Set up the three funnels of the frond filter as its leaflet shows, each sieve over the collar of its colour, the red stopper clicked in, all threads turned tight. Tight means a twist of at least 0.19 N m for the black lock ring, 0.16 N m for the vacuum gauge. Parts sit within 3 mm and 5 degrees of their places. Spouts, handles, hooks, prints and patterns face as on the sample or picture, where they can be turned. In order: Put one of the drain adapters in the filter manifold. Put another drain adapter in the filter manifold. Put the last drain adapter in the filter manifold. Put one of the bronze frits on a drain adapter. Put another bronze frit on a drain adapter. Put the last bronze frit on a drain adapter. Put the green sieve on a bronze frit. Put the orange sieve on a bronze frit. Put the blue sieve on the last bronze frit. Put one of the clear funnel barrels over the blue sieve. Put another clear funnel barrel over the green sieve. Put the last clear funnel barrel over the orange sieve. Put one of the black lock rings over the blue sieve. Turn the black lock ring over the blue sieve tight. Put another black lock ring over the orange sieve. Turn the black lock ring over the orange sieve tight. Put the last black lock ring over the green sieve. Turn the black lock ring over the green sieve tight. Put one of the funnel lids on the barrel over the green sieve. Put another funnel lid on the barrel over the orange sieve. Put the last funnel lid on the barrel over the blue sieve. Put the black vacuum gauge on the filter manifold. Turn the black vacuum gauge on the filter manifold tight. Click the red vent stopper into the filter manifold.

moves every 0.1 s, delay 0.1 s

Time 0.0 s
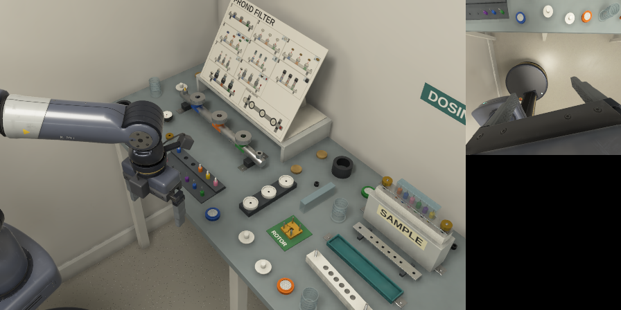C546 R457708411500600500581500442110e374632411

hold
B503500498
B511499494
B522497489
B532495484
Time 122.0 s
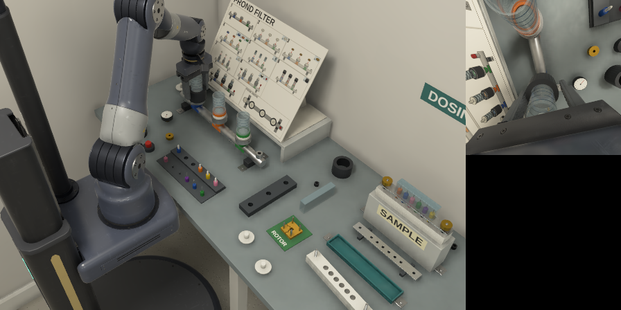C546 R469755571501600501432501426066e444645508

R501499498499446500500
R500499499500446500500
R500499499500446500500
R500500499499446500500
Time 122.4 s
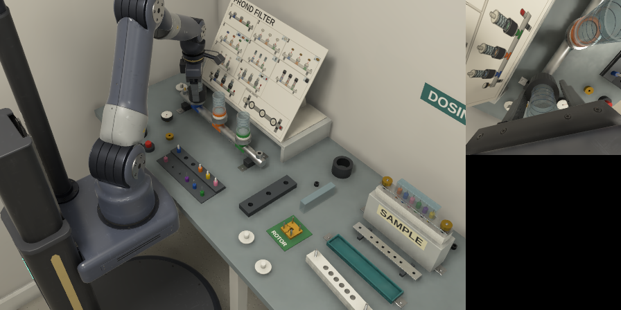C546 R469755571501600501507500400066e445645508

R500500499499447500500
R500499499500446501500
R500499499500447501500
R500499499500447500500
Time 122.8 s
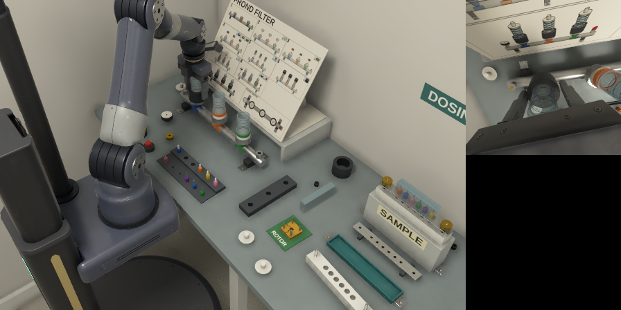C546 R469755571500600500577500436066e445645508

R500499499500447500500
R500499499500447500500
R500500499500446500500
R500500499500446500500
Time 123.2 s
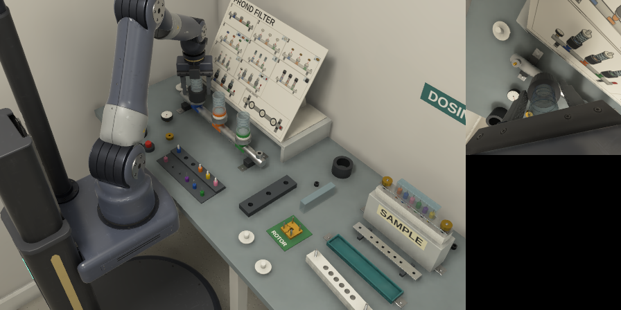C546 R469755571500600501599500510066e445645508

R500499499499446500500
R500499499500446499500
R500499499500447500500
R500499498500447500500
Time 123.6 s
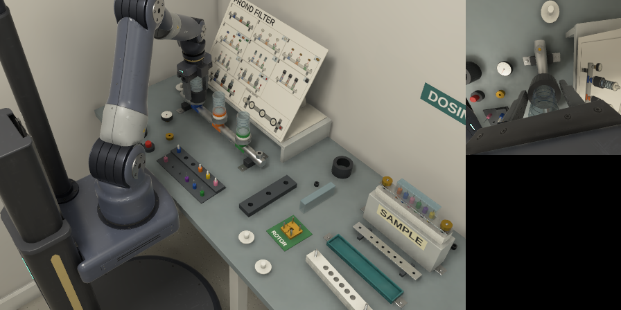C546 R469755571500600500561499579066e445645508

R500500499500447500500
R500499499500447500500
R500499499500447500500
R500499499500446500500
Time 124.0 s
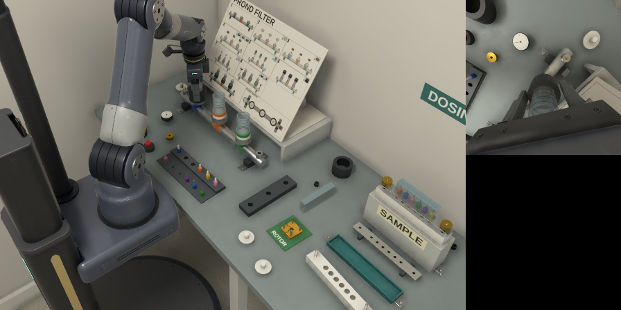C546 R469755571500600500475500597066e445645508

R500500499500447500500
R500499499500450500500
R500499499500468500500
hold
